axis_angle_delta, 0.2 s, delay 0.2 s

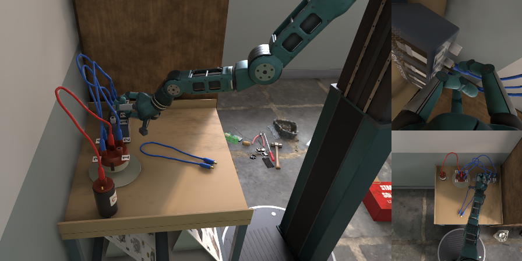R 638 -267 106, 85 -46 -25, 20 -15 97, 20, tips 0 30 106, 11 6 149, -11 6 149. Base. Camera 659 632 705, -26 -74 -62, -96 29 5

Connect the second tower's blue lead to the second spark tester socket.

position: -0.4 -0.3 -1.4; rotation: 0.47 0.87 -0.14 1.3; gripper: 0.5; thumb: 0.0 0.0 0.0; index: -1.7 -0.9 -1.1; middle: 1.7 -0.9 -1.1
base: 0.0 0.0 0.0
